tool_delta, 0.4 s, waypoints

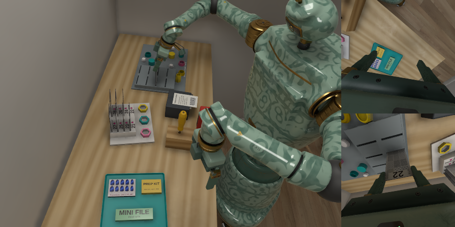R -7 814 1088, -32 95 2, -8 0 -100, 68. L 146 678 423, 0 100 0, 30 0 -95, 110. Base. Camera 955, 6 73 68, 100 -8 0

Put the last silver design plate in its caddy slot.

R467515440499500498490 L500500500500500500500 B500500500
